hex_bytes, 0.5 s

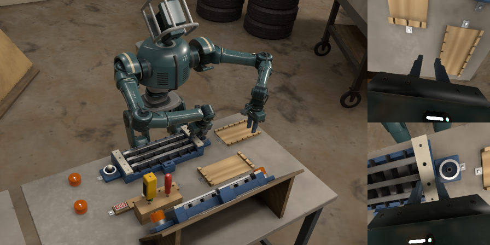R 136 1212 1447, -19 94 30, 85 0 52, 33. L 414 1164 1478, 0 100 0, -43 0 90, 30. Base. Camera 1296, 4 61 79, 100 -7 0

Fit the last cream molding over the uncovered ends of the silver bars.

7BE808892800800800FFF800800800800800800B93800800800
